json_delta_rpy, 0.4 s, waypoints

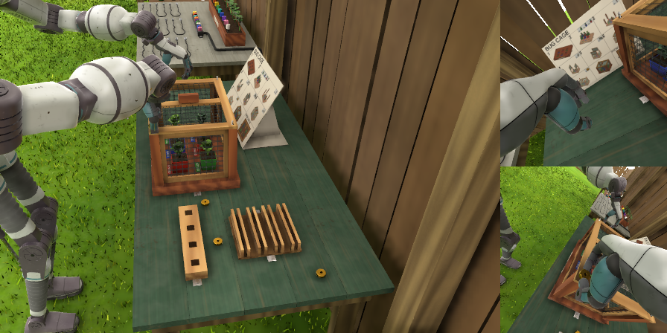R 537 -182 254, 0 0 -100, 1 100 0, 10, tips 24 35 133, 26 78 135, 9 54 81. L 641 374 175, 1 0 -100, -100 0 -1, 34, tips 21 -31 153, 34 -85 155, 9 -85 155. Base. Camera 570 -1377 939, 18 79 -58, 98 -20 3

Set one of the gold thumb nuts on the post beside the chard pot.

{"right": {"position": {"x": 0.2, "y": 0.1, "z": 0.1}, "grip": 0.05, "thumb": {"thumb_x": 0.0, "thumb_y": 1.7, "thumb_z": -1.2}, "index": {"index_x": 0.3, "index_y": -3.6, "index_z": -1.3}, "middle": {"middle_x": 0.0, "middle_y": 0.0, "middle_z": -0.1}}, "left": {"position": {"x": -0.3, "y": -0.1, "z": 0.1}, "thumb": {"thumb_x": 0.4, "thumb_y": -0.2, "thumb_z": 0.0}, "middle": {"middle_x": 0.0, "middle_y": -0.2, "middle_z": 0.1}}, "base": {"forward": 0.1, "left": 0.0, "turn_left": 0.0}}
